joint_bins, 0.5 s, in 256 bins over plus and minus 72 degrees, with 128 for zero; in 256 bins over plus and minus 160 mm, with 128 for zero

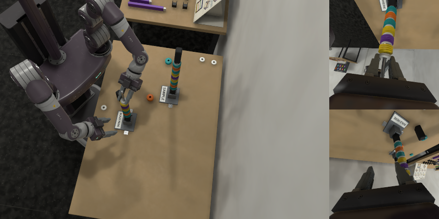R joints 13 11 10 124 -114 -49 46, 415 -109 273, 26 65 -71, -93 37 0, 60. L joints -2 3 16 120 -118 -52 56, 382 22 305, 11 -70 -71, 99 16 -1, 29. Torso joints 624. Base. Camera 845 -329 1568, -21 32 -93, 78 63 4

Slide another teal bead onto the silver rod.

128 128 128 128 128 128 128 162 130 128 128 128 127 127 126 162 128 128 128 128
